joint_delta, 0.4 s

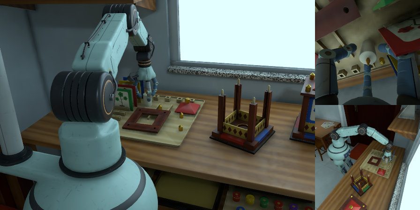R joints -12 65 55 -1 56 -23, 652 146 57, 1 1 -100, 82 58 1, 54, tips 0 -35 146, 30 18 146, -31 17 146. Torso joints 321. Base. Camera -539 -408 660, 82 35 -45, 36 -93 -6

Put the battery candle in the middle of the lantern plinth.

R500500500500500500491t500505500i496498500m504498500 B500500500
